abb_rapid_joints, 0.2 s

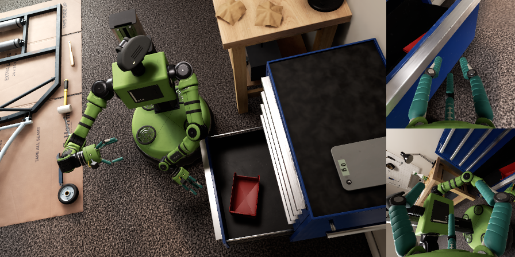R joints 71 39 -25 86 -43 89 -16, 442 -109 928, -22 96 -17, 91 14 -39, 102. L joints 69 5 -119 73 30 -94 -31, 557 139 408, 60 60 -53, 77 -61 18, 42. Torso joints 360. Camera 1039 357 2238, -42 -9 -90, 14 98 -17
T_ROB_R: MoveAbsJ [71.4,38.6,-25.3,86.3,-43.4,88.5,-16.2], vmax, fine, tool0;
T_ROB_R: g_MoveTo 101.9;
T_ROB_L: MoveAbsJ [68.5,5.4,-119.4,73.4,29.8,-94.4,-31.1], vmax, fine, tool0;
T_ROB_L: g_MoveTo 42.4;
Set_torso [360.0];

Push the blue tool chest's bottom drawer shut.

T_ROB_R: MoveAbsJ [71.3,38.6,-25.3,86.3,-43.3,88.5,-16.2], vmax, fine, tool0;
T_ROB_R: g_MoveTo 102.0;
T_ROB_L: MoveAbsJ [68.1,5.1,-119.4,72.8,29.6,-94.2,-31.0], vmax, fine, tool0;
